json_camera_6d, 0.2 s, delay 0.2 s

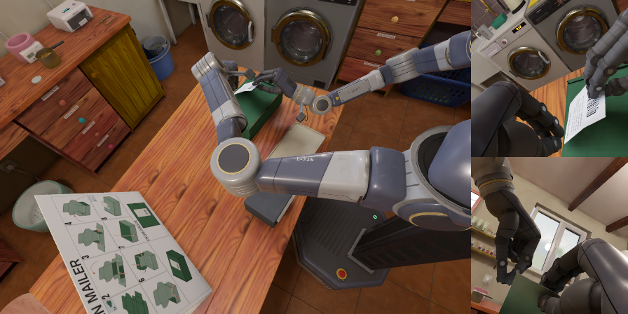R 78 -264 813, -85 -9 52, -33 -67 -66, 0, tips 15 41 124, 23 53 125, 7 51 126, -10 43 56, -22 42 51. L -7 -253 806, 13 36 92, -18 92 -34, 0, tips 15 -43 124, 24 -52 126, 6 -51 126, -10 -41 61, -22 -40 55. Base. Camera 1550, -10 -49 -87
{"right": {"position": [0.078, -0.264, 0.813], "rotation": [-0.404, 0.738, -0.541, -0.335, -0.669, -0.663], "gripper": 0.000, "thumb": [0.015, 0.041, 0.124], "index": [0.023, 0.053, 0.125], "middle": [0.007, 0.051, 0.126], "ring": [-0.010, 0.043, 0.056], "little": [-0.022, 0.042, 0.051]}, "left": {"position": [-0.007, -0.253, 0.806], "rotation": [0.975, 0.123, -0.185, -0.180, 0.924, -0.336], "gripper": 0.000, "thumb": [0.015, -0.043, 0.124], "index": [0.024, -0.052, 0.126], "middle": [0.006, -0.051, 0.126], "ring": [-0.010, -0.041, 0.061], "little": [-0.022, -0.040, 0.055]}, "base": [0.000, 0.000, 0.000]}

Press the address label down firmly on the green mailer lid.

{"right": {"position": [0.096, -0.241, 0.830], "rotation": [-0.403, 0.741, -0.537, -0.334, -0.665, -0.668], "gripper": 0.000, "thumb": [0.014, 0.054, 0.119], "index": [0.021, 0.046, 0.122], "middle": [0.005, 0.043, 0.121], "ring": [-0.011, 0.042, 0.056], "little": [-0.021, 0.041, 0.051]}, "left": {"position": [0.017, -0.270, 0.839], "rotation": [0.975, 0.123, -0.186, -0.181, 0.924, -0.336], "gripper": 0.000, "thumb": [0.016, -0.047, 0.123], "index": [0.023, -0.051, 0.124], "middle": [0.006, -0.048, 0.124], "ring": [-0.010, -0.041, 0.060], "little": [-0.021, -0.040, 0.055]}, "base": [0.000, 0.000, 0.000]}
